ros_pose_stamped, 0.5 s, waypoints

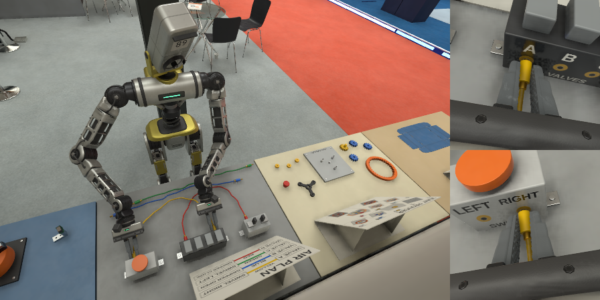R 591 -304 44, 82 -1 -58, -1 -100 0, 14. L 598 38 44, 81 -1 -59, -1 -100 0, 14. Base. Camera 937 -125 1001, -59 30 -75, 37 92 8
right_pose: {position: {x: 0.5911, y: -0.3040, z: 0.0438}, orientation: {x: 0.888, y: -0.006, z: 0.460, w: 0.002}}
right_gripper: {position: 0.0137}
left_pose: {position: {x: 0.5982, y: 0.0376, z: 0.0440}, orientation: {x: 0.892, y: -0.004, z: 0.452, w: 0.001}}
left_gripper: {position: 0.0137}
base: {forward: 0.0000, left: 0.0000, turn_left: 0.000}

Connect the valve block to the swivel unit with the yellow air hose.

right_pose: {position: {x: 0.6002, y: -0.3044, z: 0.0432}, orientation: {x: 0.887, y: -0.006, z: 0.461, w: 0.001}}
right_gripper: {position: 0.0000}
left_pose: {position: {x: 0.6080, y: 0.0376, z: 0.0439}, orientation: {x: 0.890, y: -0.005, z: 0.456, w: 0.001}}
left_gripper: {position: 0.0001}
base: {forward: 0.0001, left: 0.0000, turn_left: 0.000}
